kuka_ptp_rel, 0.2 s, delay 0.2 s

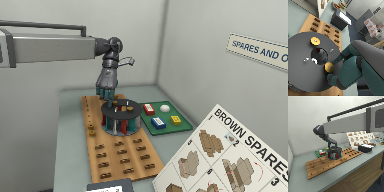R joints -12 86 237 -28 -111 129, 705 51 958, 0 0 -100, -52 -85 0, 16, tips 15 23 122, 15 72 123, 6 36 86, -8 32 78, -19 32 70. Torso joints 705. Base. Camera 439 -605 1335, 49 76 -43, 86 -50 9

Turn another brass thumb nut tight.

PTP_REL {A1 0.01, A2 0.77, A3 -0.2, A4 -0.15, A5 -0.68, A6 -0.39}
